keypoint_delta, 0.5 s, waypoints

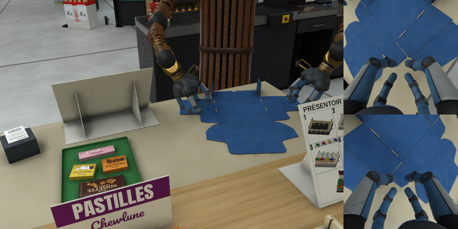R 102 675 1264, 52 86 -1, -1 0 -100, 39, tips 0 -30 179, 30 0 179, 0 29 179, -29 0 179. L 542 670 1260, -51 86 0, 1 0 100, 39, tips 0 30 179, 30 0 179, 0 -29 179, -30 0 179. Base. Camera 735, -2 49 87, 100 5 0

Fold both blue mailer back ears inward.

R504532502500501504500501495t500499500i500500500m500500499r500500500 L500535500499500496500500505i500500500m500500500r500500500 B500500500
